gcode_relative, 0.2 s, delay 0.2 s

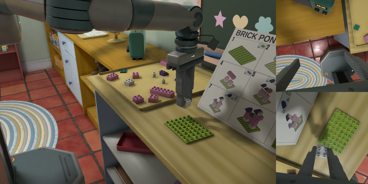R 567 -584 67, -1 0 -100, -94 -35 0, 30. L 489 183 318, 0 0 -100, 0 -100 0, 128. Base. Camera 133 -1222 442, 36 84 -41, 91 -41 -5

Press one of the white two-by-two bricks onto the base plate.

T1 G91 G1 X-9.1 Y-29.5 Z-9.8 A-0.1 B-0.4 C-7.3 S0.0
